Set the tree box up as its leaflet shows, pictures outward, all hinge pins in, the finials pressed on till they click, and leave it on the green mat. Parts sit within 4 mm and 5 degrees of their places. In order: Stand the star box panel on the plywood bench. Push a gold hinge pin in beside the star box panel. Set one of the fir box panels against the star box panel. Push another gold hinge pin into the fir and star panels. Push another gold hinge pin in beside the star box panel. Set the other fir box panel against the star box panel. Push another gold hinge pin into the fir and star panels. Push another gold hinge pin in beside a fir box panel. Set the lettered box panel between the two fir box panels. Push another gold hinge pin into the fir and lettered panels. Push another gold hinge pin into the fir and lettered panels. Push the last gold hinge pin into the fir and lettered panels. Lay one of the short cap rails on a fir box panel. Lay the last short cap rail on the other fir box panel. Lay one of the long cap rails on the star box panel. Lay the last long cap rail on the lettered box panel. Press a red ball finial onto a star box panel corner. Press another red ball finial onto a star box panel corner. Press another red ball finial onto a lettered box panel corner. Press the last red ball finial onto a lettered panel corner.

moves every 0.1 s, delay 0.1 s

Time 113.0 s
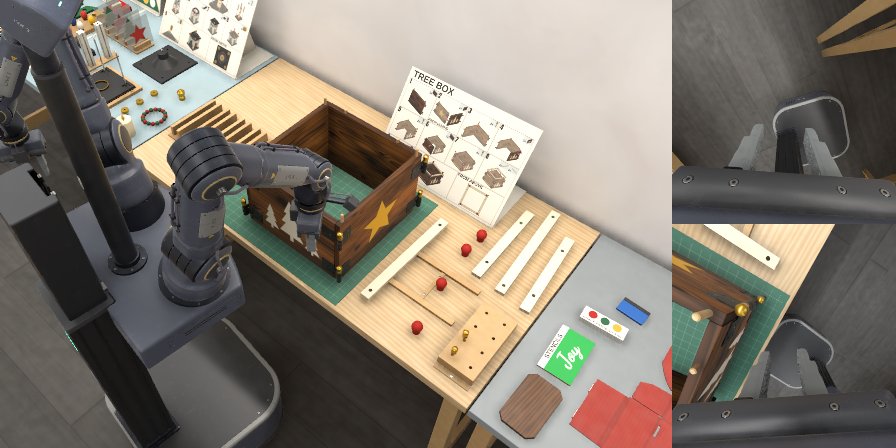C550 R483773463500600500487500401030e444665416 L298791534500600500595500532046e340667540

hold
hold
B500499498
B502496490
B505492477
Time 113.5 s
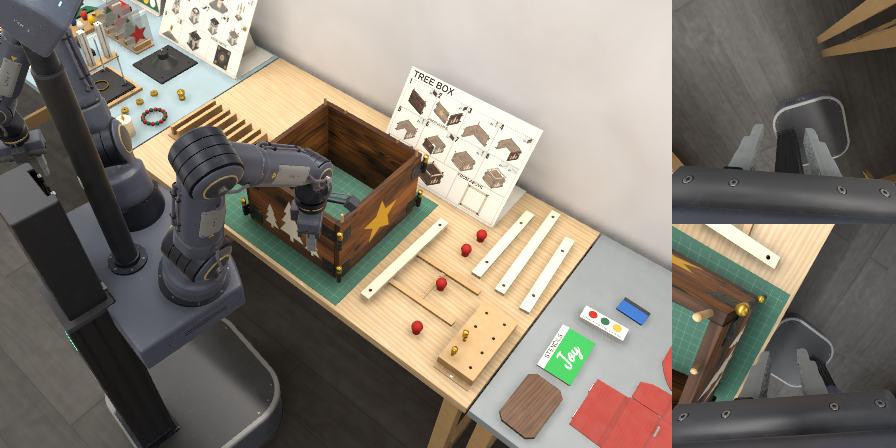C550 R483773462500600500487500401030e445665415 L298791534500600500595500531046e341667540

B507486462
B509481448
B511477439
B512475432
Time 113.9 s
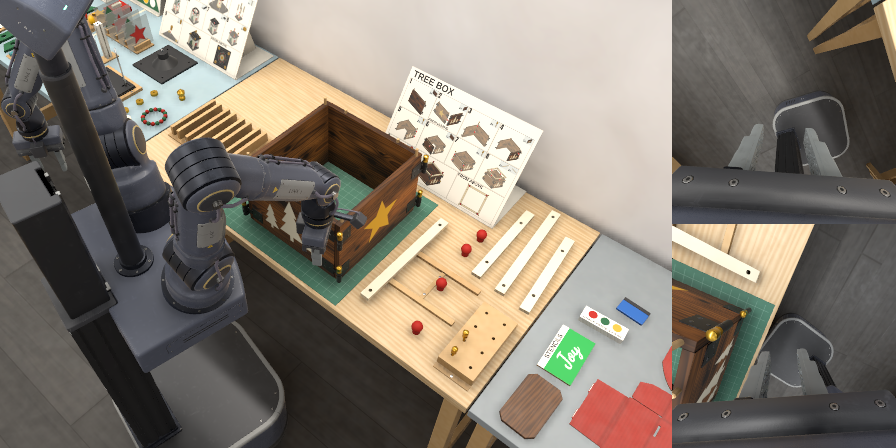C550 R487773450500600500477500403030e445665407 L311791540500600500598500522046e353667541

B513473426
B513473425
B513473427
B511476434
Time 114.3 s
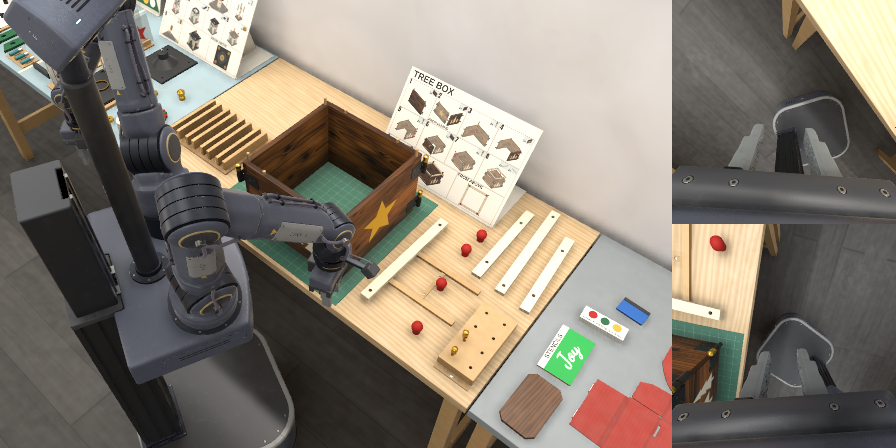C550 R493773419500600500454500411030e441665385 L343791548500600500600500498046e388667539

B510479443
R498499501 B508483454
B506488468
B503495484
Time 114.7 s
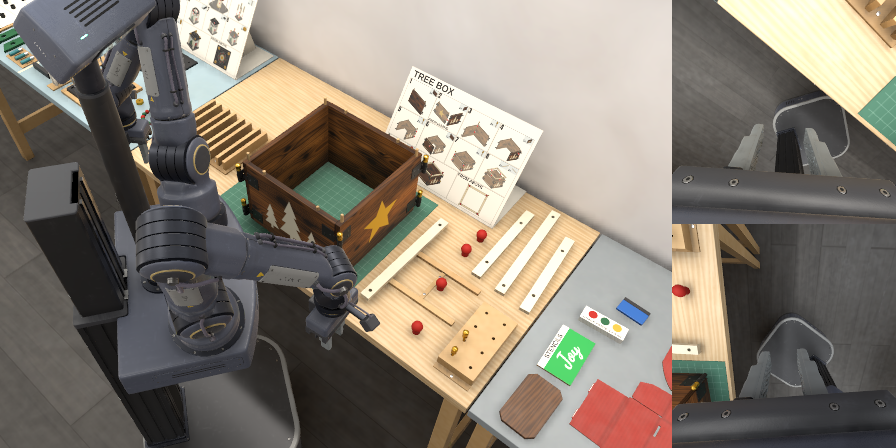C550 R493773398500600500441500419030e437665374 L365791549500600500598500482046e406667534

hold
hold
hold
hold
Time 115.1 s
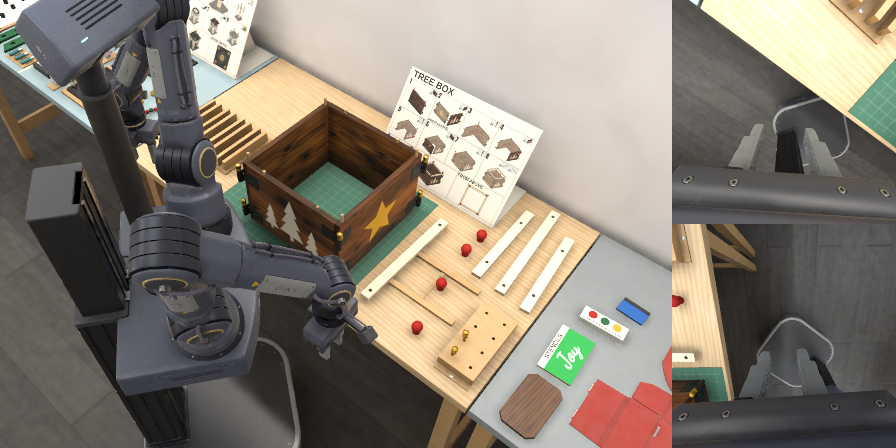C550 R492773396500600500440500420030e436665374 L367791549500600500598500481046e407667534

L502499500
L513495502500503499500
L526491505501506499496
L538487508503509499500
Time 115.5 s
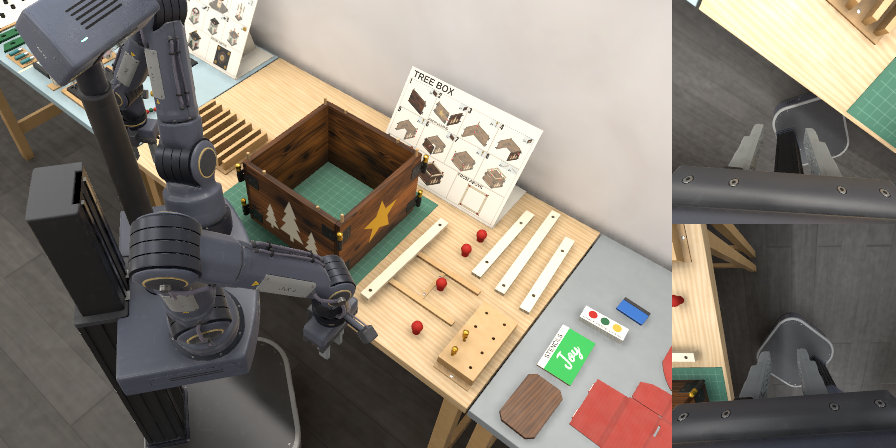C550 R493773396500600500440500420030e436665374 L371790550501600500597499478046e401663523

L546484510503511499493
L552481511503512499500
L557480513503513499500
L560480513503514498500
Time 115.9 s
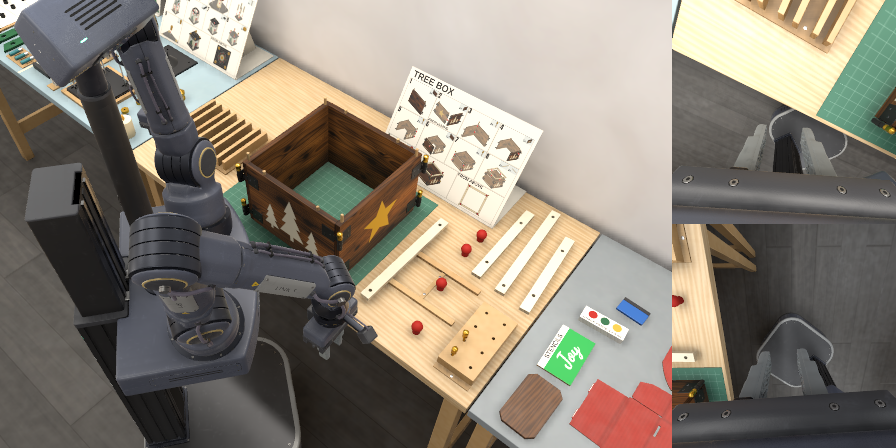C550 R493773396500600500440500420030e436665374 L392783554502600504592500462039e396661504

L560481513503514497495
L560480513503514497500
L562480513503514497497
L563481509502514497500
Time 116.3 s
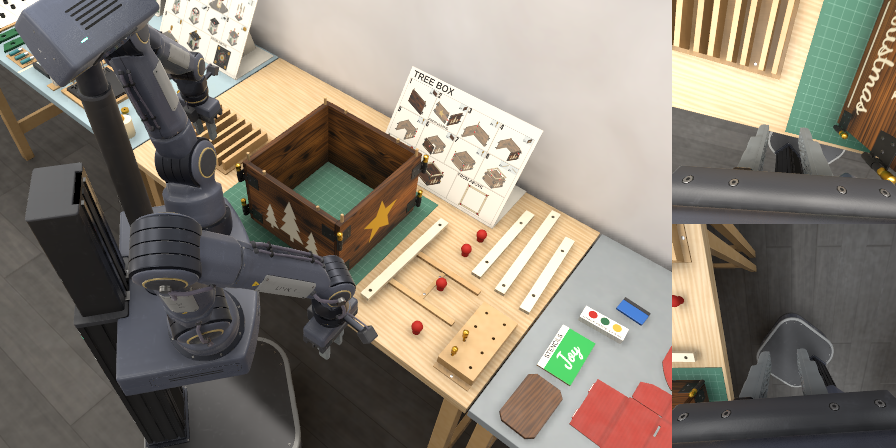C550 R493773396500600500440500420030e436665374 L414775559505600508584500446034e393662502

L562483505502514497500
L564485498502515496500
L563489491502515496500
L563493482502515496500
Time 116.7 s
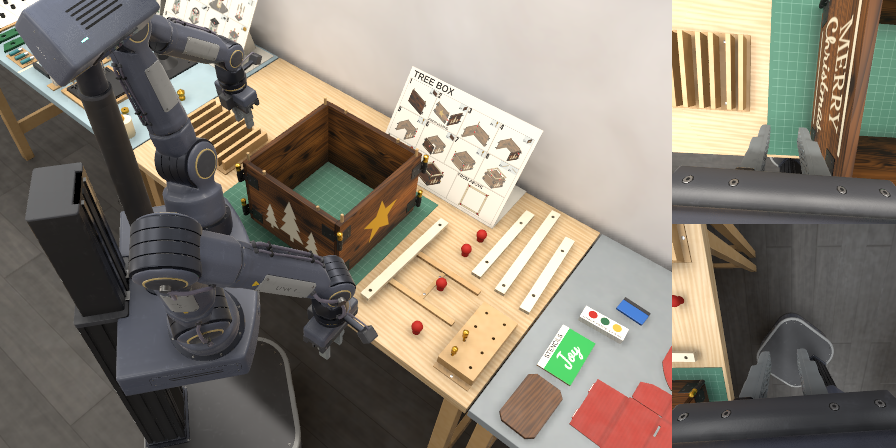C550 R493773396500600500440500420030e436665374 L440768561510599510571500430031e393662508

L561497475501515496500
L559499470500515496500
L557500468500514496500
L558500466501514496500
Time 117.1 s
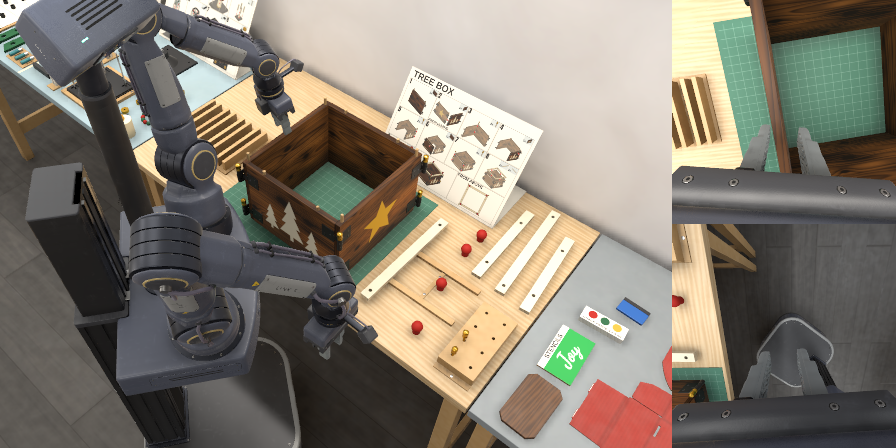C550 R493773396500600500440500420030e436665374 L466766551517598510554499416031e397663520

L558500466501514495500
L555500468501514496500
L555500468501514496500
L557500467501514496500
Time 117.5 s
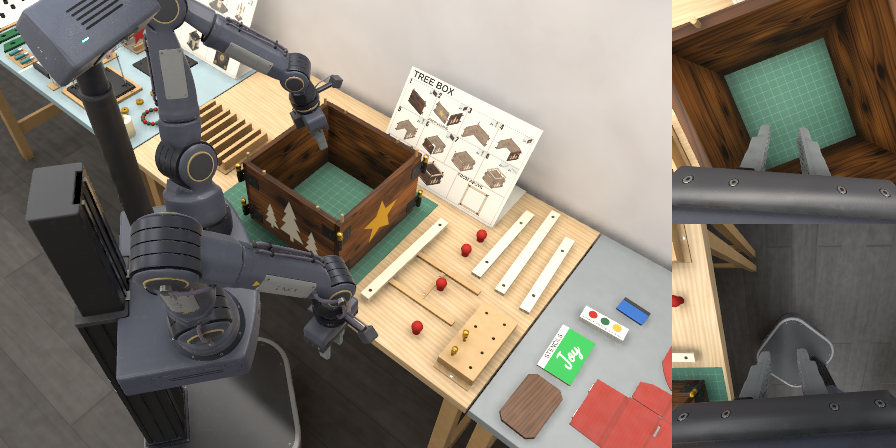C550 R493773396500600500440500420030e436665374 L493766535524597507533498406031e415668537

L555499468500514496500
L556499467501514496500e549520517
L555499467501514496500
L554501465501514496500
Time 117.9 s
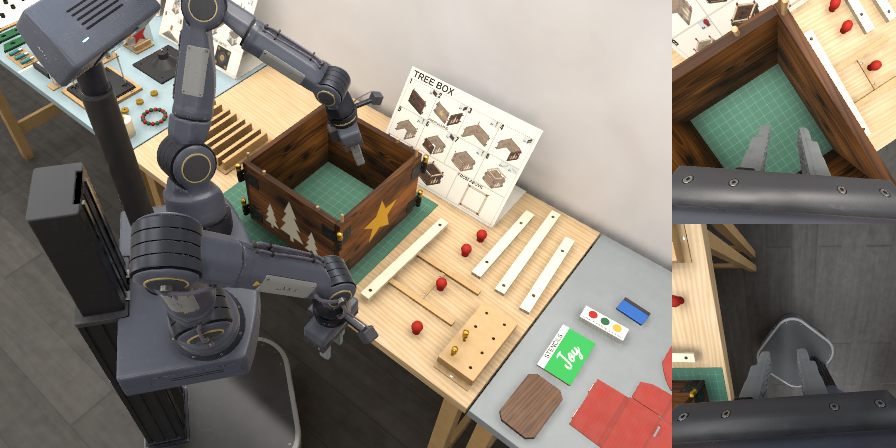C550 R493773396500600500440500420030e436665374 L514766523530595503516498401031e430674543

L552503463501515496500
L548507458501515496500
L542511454500515496500
L534517450499515496500
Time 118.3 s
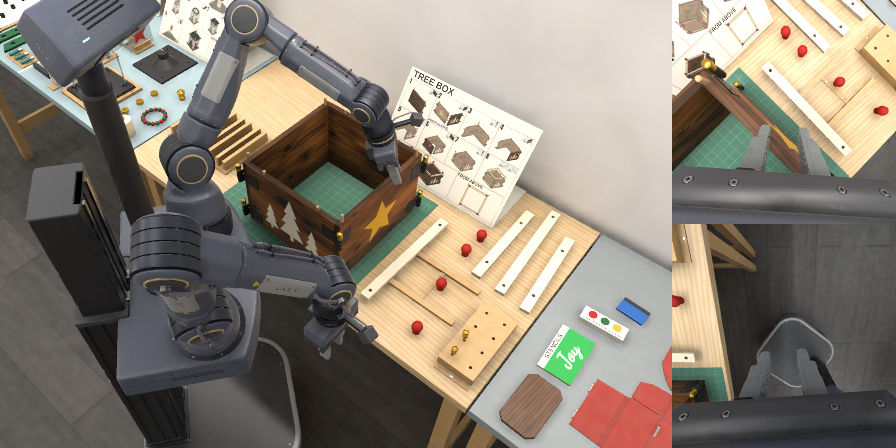C550 R493773396500600500440500420030e436665374 L536767506534594497494499400031e452683542

L527521447499514495500e538524485
L521523446499514495500
L518525444499514496500
L518525444498514496500
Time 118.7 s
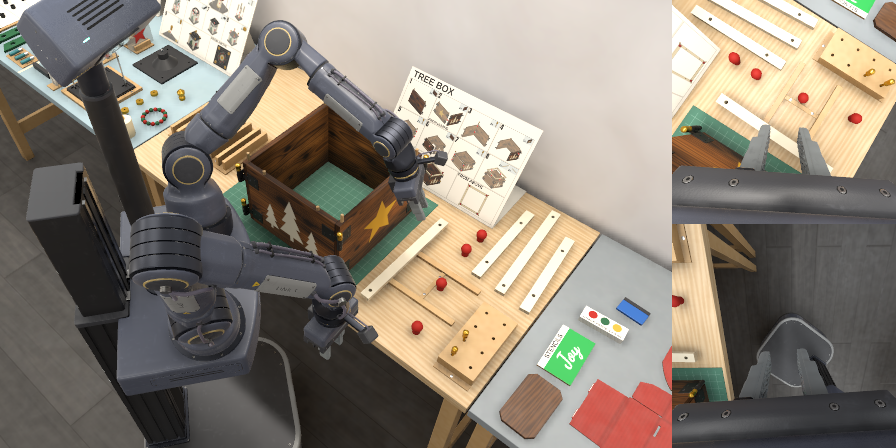C550 R493773396500600500440500420030e436665374 L549776483538592488473499404031e468693535

L518526443498514496500
L517525444498514496500
L517525444499514496500e528535470
L517525445499514496500
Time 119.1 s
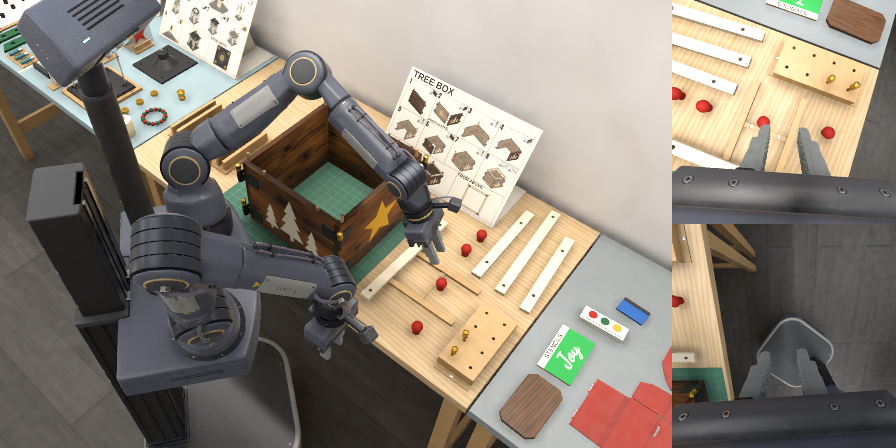C550 R493773396500600500440500420030e436665374 L557787459539589478454499411031e482705522

L518526445498514497500
L517527453498511497500
L516529464499508497500
L513527476
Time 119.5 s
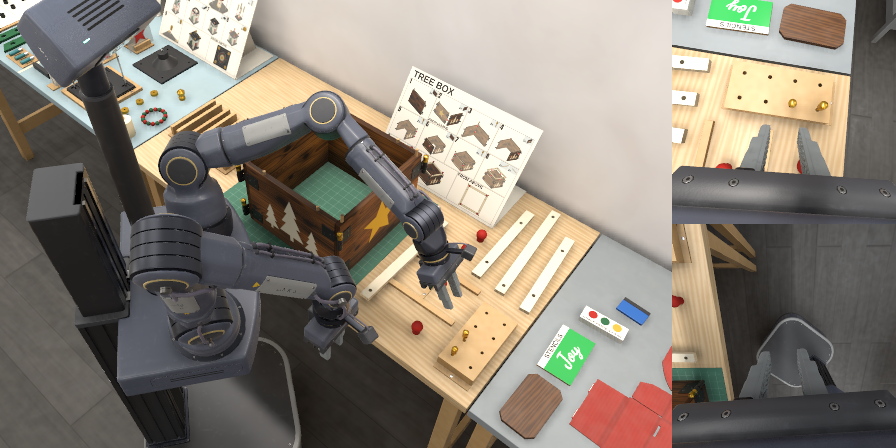C550 R493773396500600500440500420030e436665374 L565800434538587469437499423031e492725504

L510520487
L505511496
L501504500
hold
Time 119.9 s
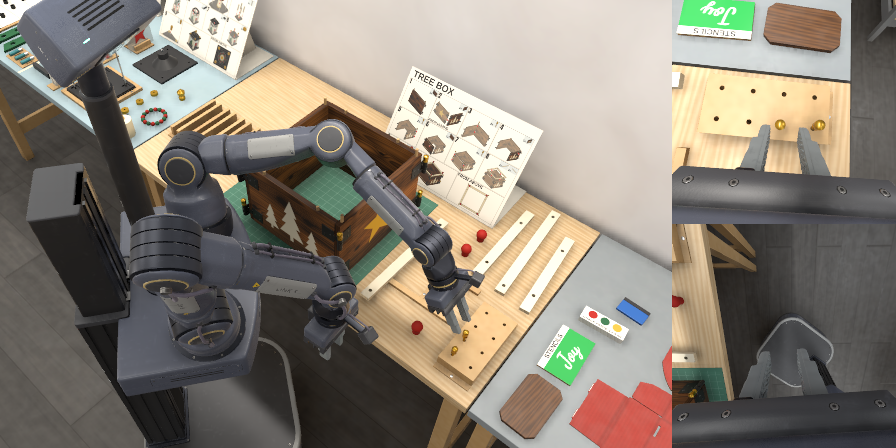C550 R493773396500600500440500420030e436665374 L569808428538587468435500424031e494731499

L499499501500501500500
hold
hold
hold
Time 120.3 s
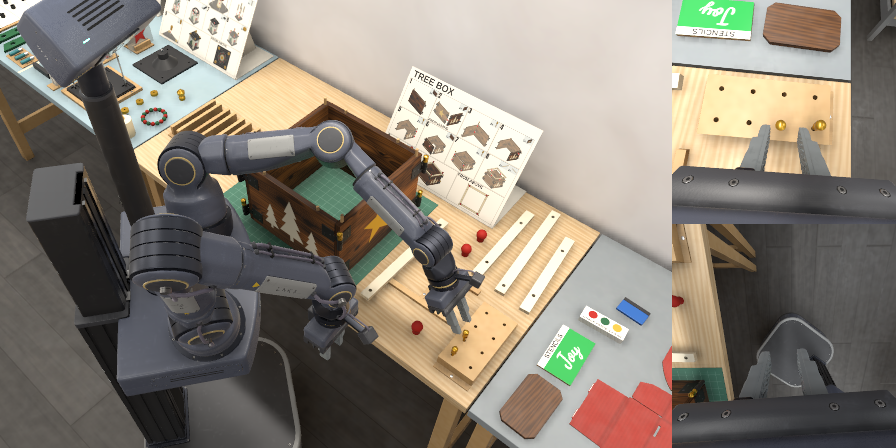C550 R493773396500600500440500420030e436665374 L569808428538587467434500425031e494731499

hold
hold
L498498502
hold
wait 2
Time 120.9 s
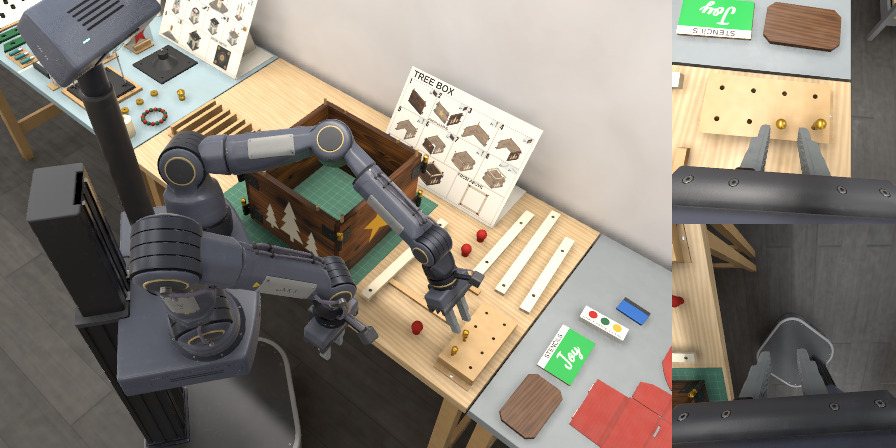C550 R493773396500600500440500420030e436665374 L569808429538587467434500425031e494731500

L502506499
L505512497
L505514496
L504511497
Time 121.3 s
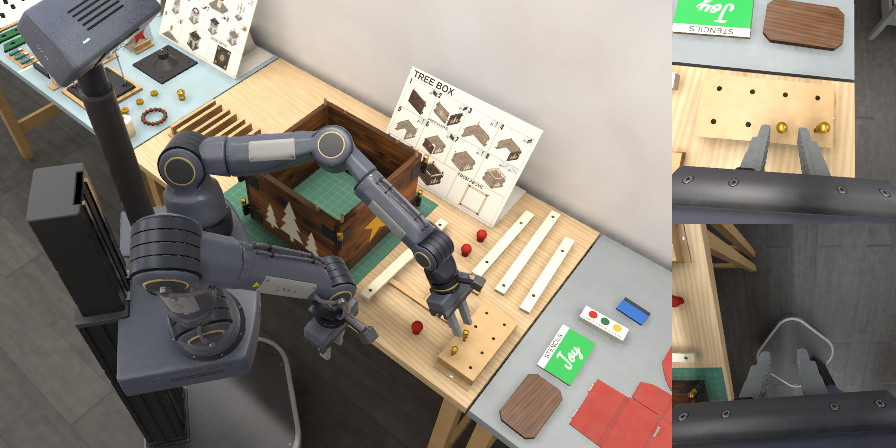C550 R493773396500600500440500420030e436665374 L571812427537587467434500425031e494735497

L503509498
L503507498
L501503499
L499501500
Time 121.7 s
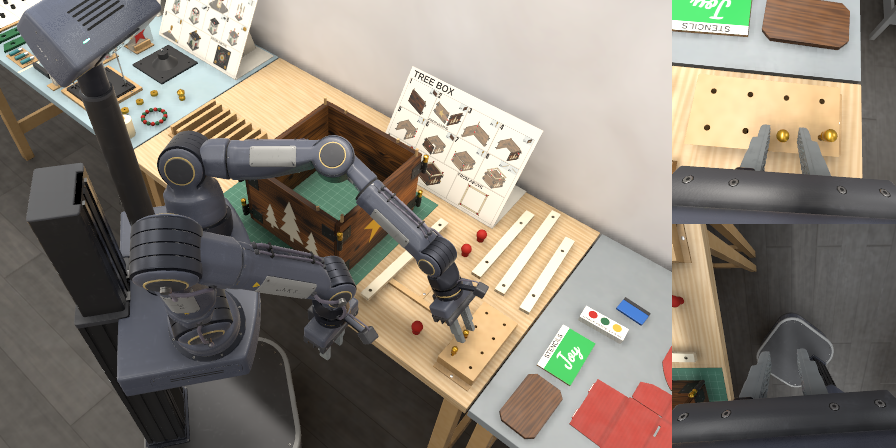C550 R493773396500600500440500420030e436665374 L572816426537587467434500424031e494739495

hold
L499499501500500500469
hold
hold
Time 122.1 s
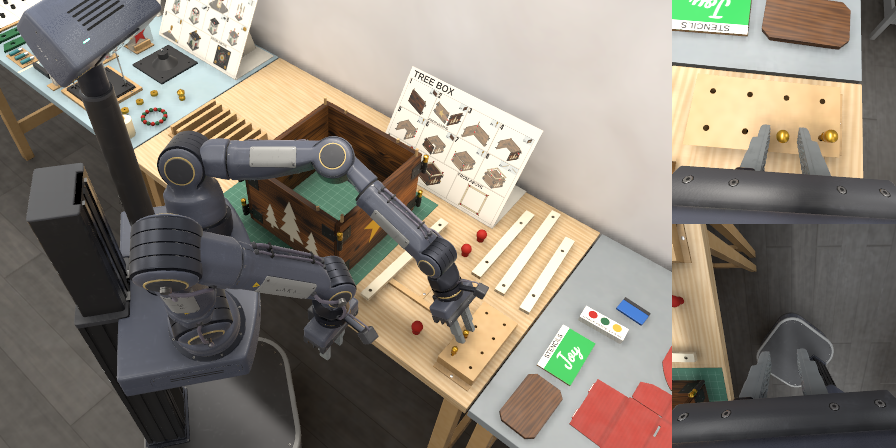C550 R493773396500600500440500420030e436665374 L572816427537587467434500424029e494739495

hold
hold
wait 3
L499488501
L499477501
